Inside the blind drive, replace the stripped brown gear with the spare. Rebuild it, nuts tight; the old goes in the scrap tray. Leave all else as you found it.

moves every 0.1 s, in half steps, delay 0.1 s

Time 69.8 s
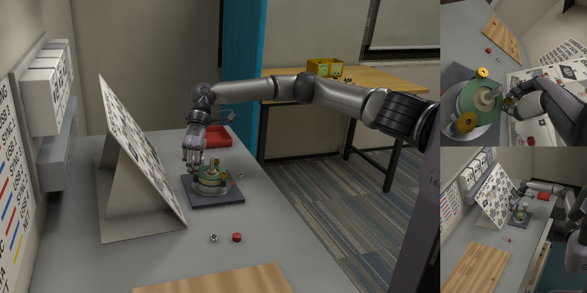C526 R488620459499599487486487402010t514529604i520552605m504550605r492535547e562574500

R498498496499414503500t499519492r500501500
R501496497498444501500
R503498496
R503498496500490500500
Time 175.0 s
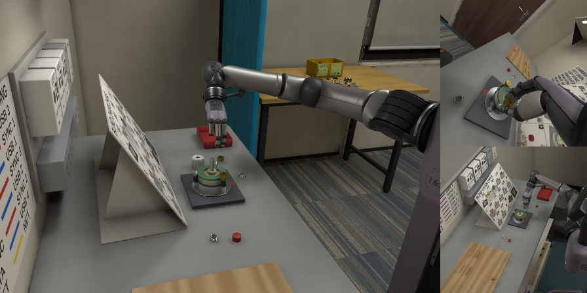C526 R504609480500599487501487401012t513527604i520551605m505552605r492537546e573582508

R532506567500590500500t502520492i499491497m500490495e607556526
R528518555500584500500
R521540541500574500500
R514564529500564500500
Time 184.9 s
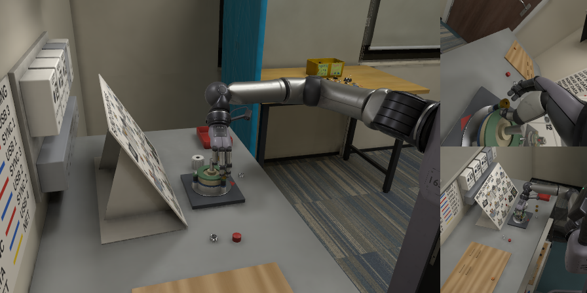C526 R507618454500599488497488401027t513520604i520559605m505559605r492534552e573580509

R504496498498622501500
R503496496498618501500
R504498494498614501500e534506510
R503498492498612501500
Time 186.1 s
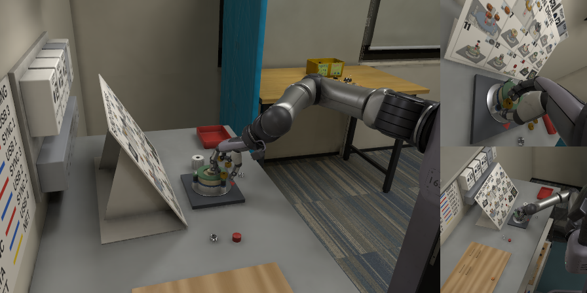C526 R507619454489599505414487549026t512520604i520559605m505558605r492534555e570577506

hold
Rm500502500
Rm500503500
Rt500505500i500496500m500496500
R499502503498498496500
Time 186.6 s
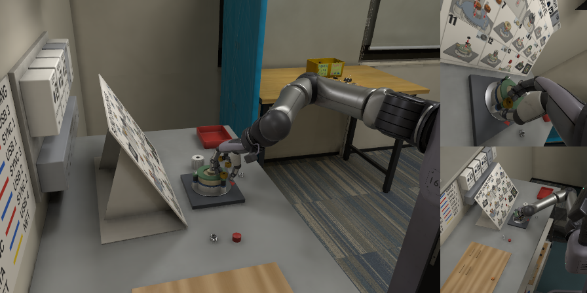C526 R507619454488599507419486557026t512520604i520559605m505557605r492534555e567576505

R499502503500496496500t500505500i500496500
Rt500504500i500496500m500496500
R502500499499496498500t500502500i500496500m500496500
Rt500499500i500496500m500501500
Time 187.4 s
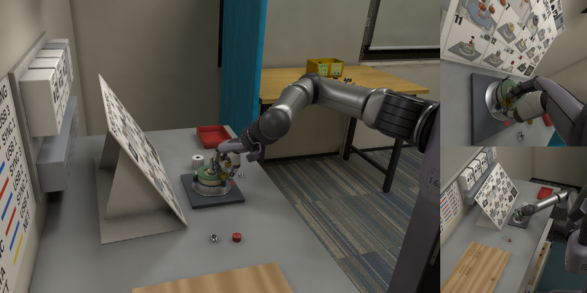C526 R507620454489599506414488549016t513524605i520552606m505553605r492534555e570577506

R501500502500396500500t501518494i499493497m499491497
R503500501500388500500t502519493i499491496
R500500500500386500500t501520492i498490496m499491496r500500498
R500498500498388501500t501518493i498489496r500500498
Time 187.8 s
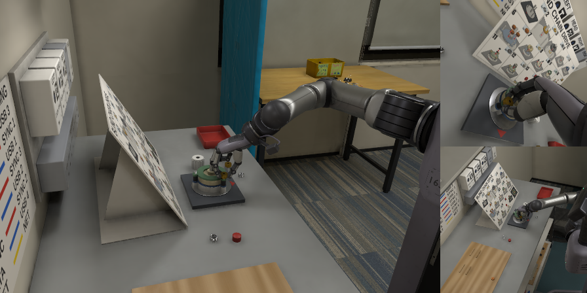C526 R507620455489599500401489496011t513528604i520552605m505550605r492534553e584582513

R500498500498388501500r500500498
R498498501498390501500r500500498
R498498501498390501500
R499498498498388501500r500501498
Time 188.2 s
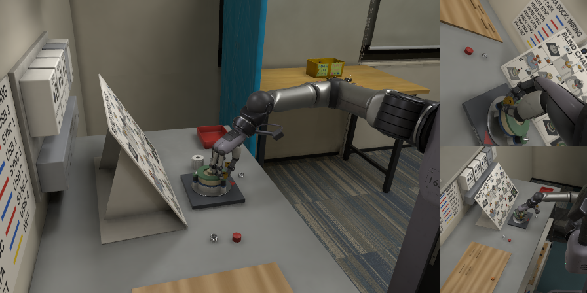C526 R507620455492599493424489436011t513528604i520553605m504550605r492534550e589582515

R499498498498384501500
R499498498498382501500
R499498498498382501500r500501499
R501498497498384501500
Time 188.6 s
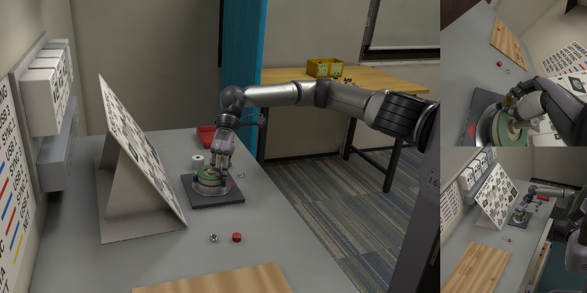C526 R507620455499599488481488403011t513528604i520553605m504550605r492535548e577581511

R501498497498384501500
R501498497498384501500
R501498497500390500500
R501498497500404500500
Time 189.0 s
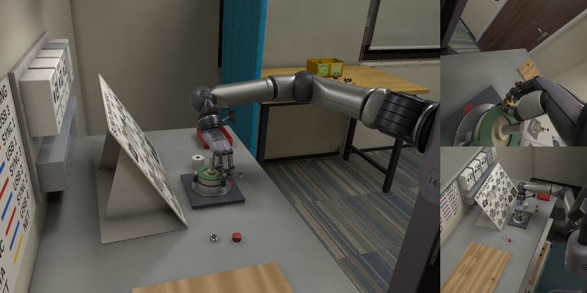C526 R506620455506599489548487413011t513528604i520552605m504550605r492536548e560573499

R501498497500426500500t500517493m500491495r500501499
R502498499500456500500t499513496i499491498m501493497
Rt498512496i499492497m501494497
hold
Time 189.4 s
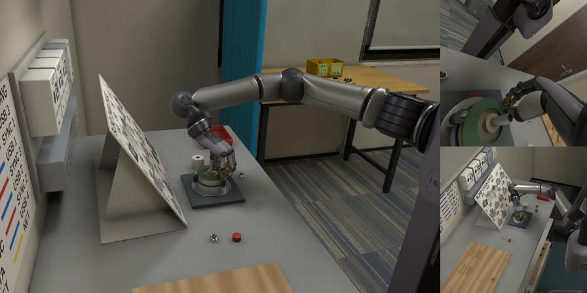C526 R506620454511599493582487445011t513528604i520552605m505550605r492536547e550570488

Rt499513496
Rt501516495i499492497m499492496
Rt501509497i499495499m499495498
R503498501501502502500t500502500i500499500m500499500
R503496501501514502500t500498500i500501500m501501500
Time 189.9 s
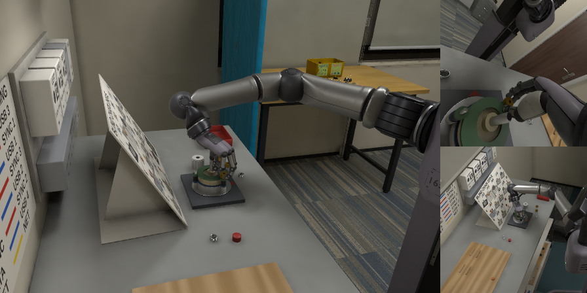C526 R506620454511599493584487447012t512527604i520552605m505551605r492537547e550569487

R503492501500538500500t500497500i500502500m501502500
R503488501500568500500t500496500i500504500m500503500
R505484502500598500500t500495500i500505500m500506500r500499501
R505486502500616500500t501494500r500499504
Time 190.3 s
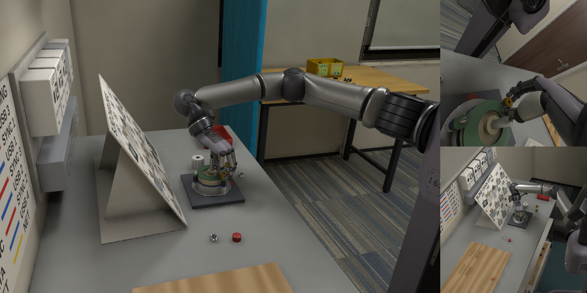C526 R506619454509599492572488432017t511525604i520554605m506554605r492537547e553570492

R504490500498624501500t501495500
R504494498498626501500t501498500r500499504
R504496496498628501500t501500500m499500500r500499504e610556563
R505496497498628501500r500499504
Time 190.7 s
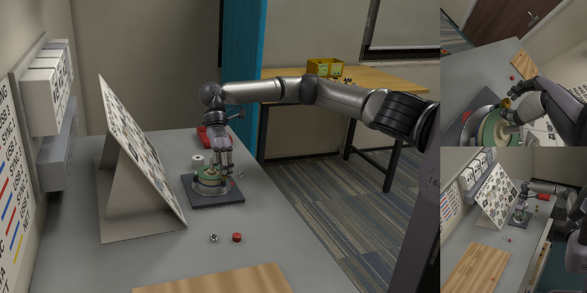C526 R507618455502599489511489401027t512519604i520558605m506559606r492535551e570579507

R505496497498626501500r500499503
R503496496499624503500
R502496495499620503500
R502498495499618503500r500500501e524496508
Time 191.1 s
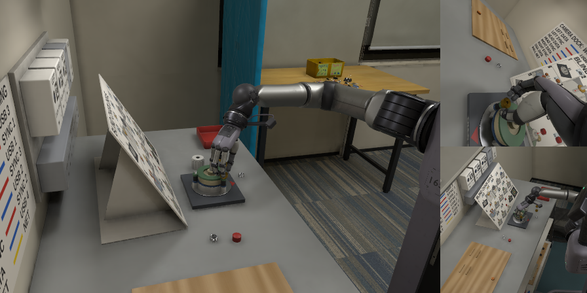C526 R507618455493599492440489421027t513520604i520558605m505559606r492534555e586584514

R502498495498620501500
R500498496499624503500
R497500495499626503500
R496506496500626504500
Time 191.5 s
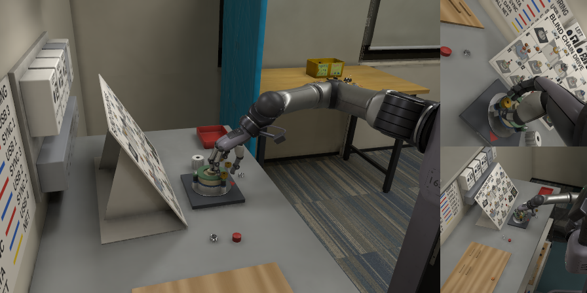C526 R508618455490599498403490479027t513520604i520558605m505559606r492534556e587583514

R496510497500616504500
R499510498502596504500
R500506500503562501500
hold
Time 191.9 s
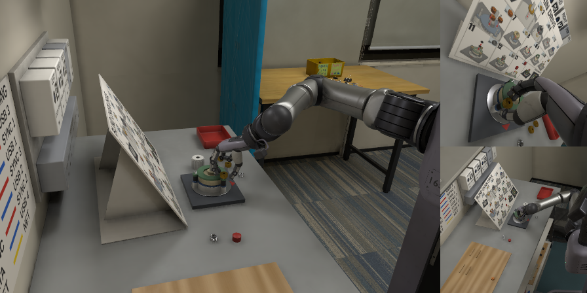C526 R507619454489599505411488545026t513520604i520558605m505558605r492534556e571578507

Rm500502500
Rm500503500
hold
Rt500504500i500495500m500497500
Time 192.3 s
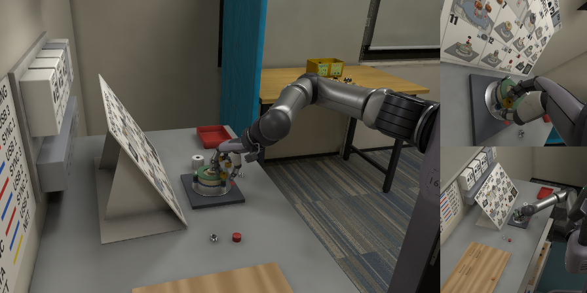C526 R507619454489599507418487556025t513520604i520558605m506556605r492534556e567577505

hold
Rt500504500m500496500
R500502500499498498500t500504500i500495500m500496500
R500502500499496498500i500495500m500496500
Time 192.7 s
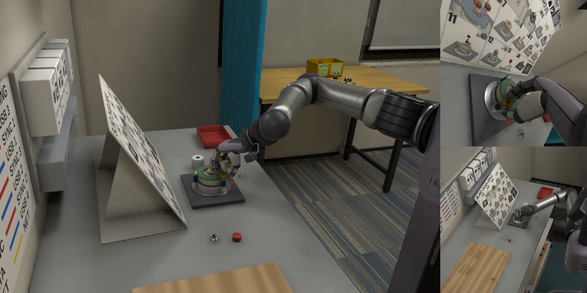C526 R507620455489599507418487556017t513523604i520554605m506552605r492534556e567577505

Rt500499500i500495500m500496500
R499500498500492500500t500503499i499498499m500499499
R501500497500476500500t501512497i498495498m499496498r500500498
R502500499500454500500t502520494i498492497m499494497
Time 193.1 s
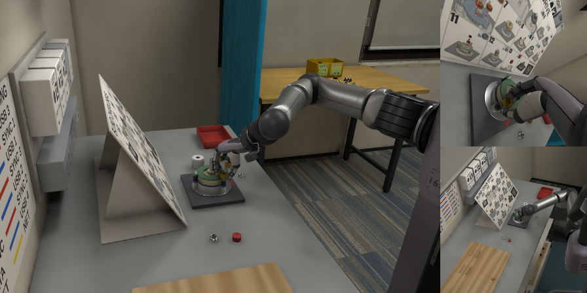C526 R507620455489599507416487553014t513524604i520551605m505550605r492534556e568577505

R502500499500426500500t502520493i498490496m499492496r500500497
R501500502500404500500t502520493i498488496m500491496
R501500502499390498500r500500498
R501500502500384500500t502519493r500500498
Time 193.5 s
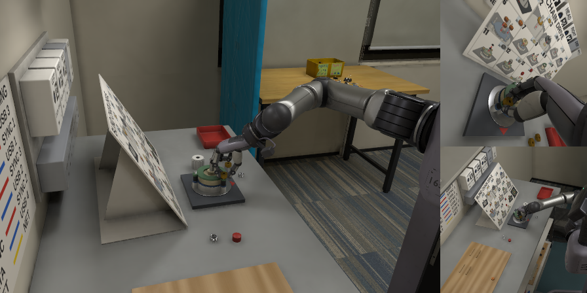C526 R507620455488599502401488512011t513527604i520551605m505549604r492534553e579581511

R500500500500384500500r500500498
R500500500500384500500
R500500500498386501500i498487495r500500498
R500500500498386501500
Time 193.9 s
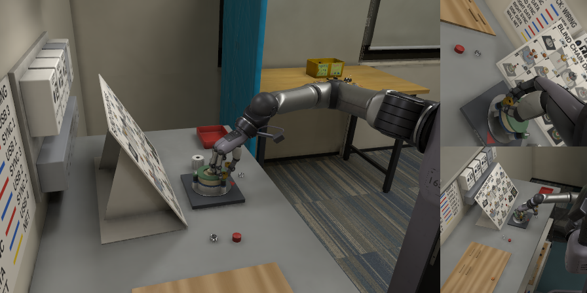C526 R507620455491599495416489446011t513528604i520552606m505549605r492534550e589583515

R500500500498384501500
R500500500498382501500t501518493r500501498
R500500500497382499500
R500498500499382498500
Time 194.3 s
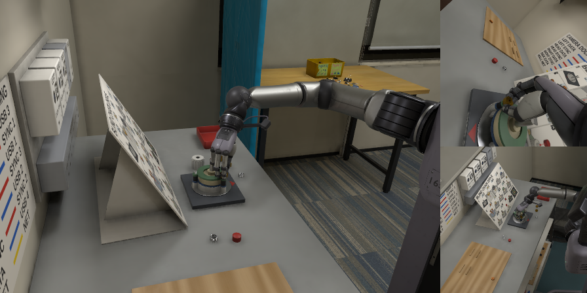C526 R506620455495599489469488406010t513528604i520552606m505549605r492535548e582583513

R502498499499382498500
R502500499502382499500t501517494r500501499
R502500499502384499500
R502498499502388499500
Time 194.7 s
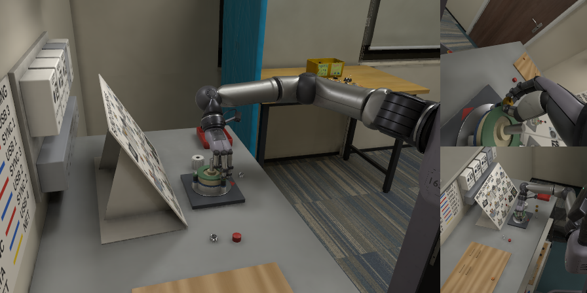C526 R506620455504599488537488408011t513528604i520552606m505550605r492535547e566576504

R502498499501400497500
R502498499501420497500
R503498501502450499500
hold
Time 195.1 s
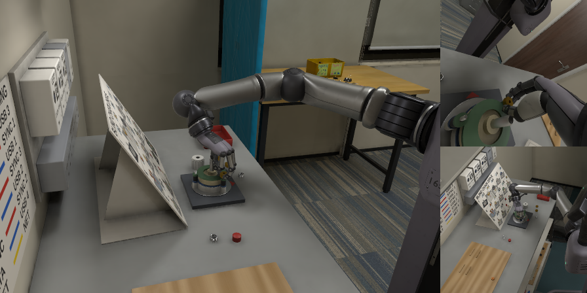C526 R506620454510599492580487442011t512527604i520552605m505550605r492536547e552570490

hold
hold
R501500502i498488496
Rt501508497i499494498m500496498
R501498502500506500500t500499500i500501500m500501500
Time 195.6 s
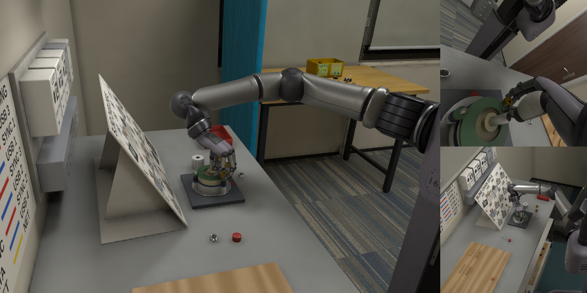C526 R506620454510599493584488447011t512527604i520552605m505550605r492536547e550569488

R502494504500530500500t500498500i500501500m500501500
R504490503500560500500t500497500i500502500m500502500
R505486502502590499500t500496500i500503500m500503500
R506484504500612500500t501493500i500506499m500506499r500499502
